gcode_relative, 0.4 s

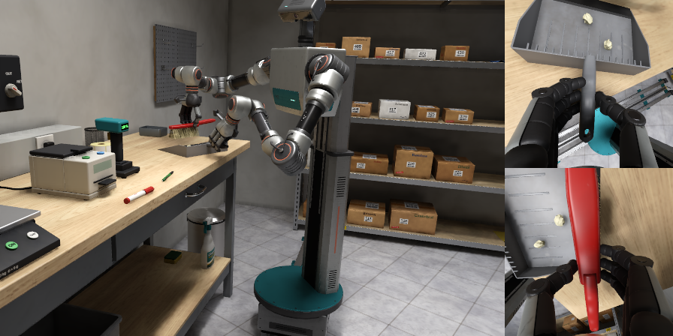R 462 -327 1009, 1 0 -100, 46 -89 0, 30, tips 0 -24 144, 23 23 147, 0 23 147, -23 23 147. L 399 -76 955, 18 -59 -78, -89 -44 13, 16, tips 0 16 145, 23 -14 145, 0 -18 146, -23 -15 146. Base. Camera 925 1672 1306, -36 -90 -24, -93 36 4

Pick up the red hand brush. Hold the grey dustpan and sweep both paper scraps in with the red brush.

T1 G91 G1 X16.4 Y-17.0 Z20.0 A0.0 B0.0 C0.0 S15.1
T2 G91 G1 X0.0 Y0.0 Z0.0 A0.0 B0.0 C0.0 S1.1
